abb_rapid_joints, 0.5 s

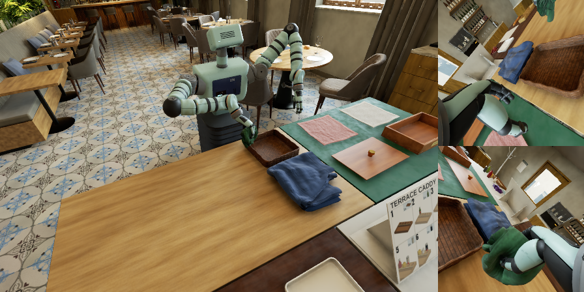R joints 91 52 -80 130 66 -86 111, 449 -28 192, 16 6 -98, 91 37 17, 12, tips 14 28 104, 18 51 105, 3 53 105. L joints 28 136 -50 143 72 -10 46, 325 363 181, 0 0 -100, -96 29 0, 48, tips 12 -9 105, 18 -70 105, 4 -70 105. Torso joints 243. Base. Camera 1250 -479 853, -74 26 -62, 38 92 -6
T_ROB_R: MoveAbsJ [91.2,52.1,-80.3,129.6,65.8,-86.0,111.1], vmax, fine, tool0;
T_ROB_R: g_MoveTo 12.1;
T_ROB_R: Set_thumb [13.8,27.6,104.2];
T_ROB_R: Set_index [18.2,51.4,105.0];
T_ROB_R: Set_middle [3.1,53.2,105.1];
T_ROB_L: MoveAbsJ [27.6,136.5,-49.7,143.4,72.2,-10.2,45.9], vmax, fine, tool0;
T_ROB_L: g_MoveTo 48.2;
T_ROB_L: Set_thumb [12.2,-8.9,104.5];
T_ROB_L: Set_index [17.7,-69.6,105.2];
T_ROB_L: Set_middle [3.6,-69.9,105.3];
Set_torso [243.4];
Set_base [0.0,0.0,0.0];

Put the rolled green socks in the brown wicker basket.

T_ROB_R: MoveAbsJ [91.0,52.5,-80.3,129.7,65.6,-85.6,110.8], vmax, fine, tool0;
T_ROB_R: g_MoveTo 0.0;
T_ROB_R: Set_thumb [14.7,43.5,98.5];
T_ROB_R: Set_index [17.4,41.3,101.4];
T_ROB_R: Set_middle [3.4,47.0,102.5];
T_ROB_L: MoveAbsJ [27.9,136.3,-49.5,143.6,72.2,-10.9,46.5], vmax, fine, tool0;
T_ROB_L: g_MoveTo 48.5;
T_ROB_L: Set_thumb [12.3,-8.7,104.5];
T_ROB_L: Set_index [17.7,-70.3,105.2];
T_ROB_L: Set_middle [3.7,-69.4,105.3];
Set_base [-8.4,109.1,1.5];
